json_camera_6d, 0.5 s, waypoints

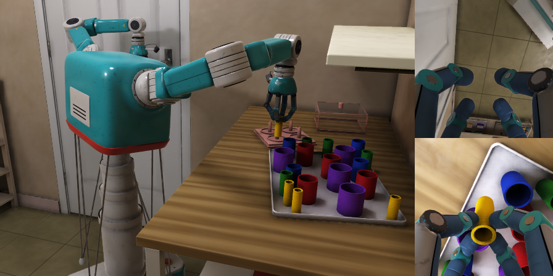R 220 -62 1185, -4 95 30, 89 17 -42, 17, tips 0 -16 122, 16 0 122, 0 15 122, -15 0 122. L -321 -314 1833, -1 94 33, 59 27 -76, 31, tips 0 23 123, 22 0 123, 0 -22 123, -22 0 123. Base. Camera 474, 1 -94 -33
{"right": {"position": [0.220, -0.062, 1.185], "rotation": [0.447, -0.255, 0.857, 0.893, 0.172, -0.415], "gripper": 0.017, "thumb": [0.000, -0.016, 0.122], "index": [0.016, 0.000, 0.122], "middle": [0.000, 0.015, 0.122], "ring": [-0.015, 0.000, 0.122]}, "left": {"position": [-0.321, -0.314, 1.833], "rotation": [0.807, -0.184, 0.562, 0.591, 0.274, -0.759], "gripper": 0.031, "thumb": [0.000, 0.023, 0.123], "index": [0.022, 0.000, 0.123], "middle": [0.000, -0.022, 0.123], "ring": [-0.022, 0.000, 0.123]}, "base": [0.000, 0.000, 0.000]}

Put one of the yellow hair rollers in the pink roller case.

{"right": {"position": [0.288, -0.129, 1.353], "rotation": [0.448, -0.262, 0.855, 0.893, 0.168, -0.416], "gripper": 0.002, "thumb": [0.000, -0.009, 0.119], "index": [0.007, 0.000, 0.118], "middle": [0.000, 0.002, 0.116], "ring": [-0.005, 0.000, 0.117]}, "left": {"position": [-0.321, -0.314, 1.833], "rotation": [0.807, -0.183, 0.562, 0.591, 0.274, -0.759], "gripper": 0.032, "thumb": [0.000, 0.023, 0.123], "index": [0.023, 0.000, 0.123], "middle": [0.000, -0.023, 0.123], "ring": [-0.023, 0.000, 0.123]}, "base": [0.000, 0.000, 0.000]}
